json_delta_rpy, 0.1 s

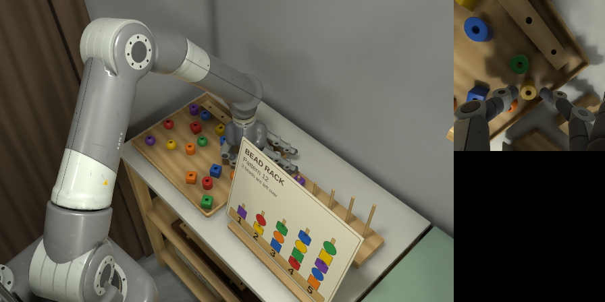R 620 76 42, 3 -4 -100, 62 -79 5, 36, tips 0 -31 176, 30 125 157, 0 28 178, -30 125 157. Base. Camera -20 -485 1116, 45 45 -77, 67 -74 -5

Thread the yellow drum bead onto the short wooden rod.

{"arm": {"position": {"x": -0.3, "y": 0.1, "z": -2.1}, "rotation": {"roll": -0.1, "pitch": 0.2, "yaw": 0.0}, "grip": 0.18, "thumb": {"thumb_x": 0.0, "thumb_y": 1.2, "thumb_z": 0.0}, "middle": {"middle_x": 0.0, "middle_y": -1.2, "middle_z": 0.0}}}
